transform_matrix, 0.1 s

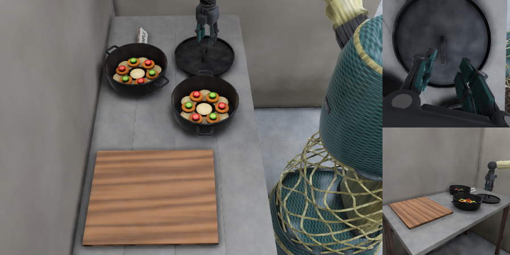R 591 -431 925, 0 1 -100, -84 54 1, 45. Base. Camera 682 923 1993, -1 -63 -78, -100 2 0
matrix: -0.537 -0.844 -0.004 0.591 -0.844 0.537 0.009 -0.431 -0.006 0.009 -1.000 0.925; gripper: 0.045
base: 0.000 0.000 0.000

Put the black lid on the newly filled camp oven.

matrix: -0.406 -0.914 -0.005 0.594 -0.914 0.406 0.001 -0.432 0.001 0.005 -1.000 0.921
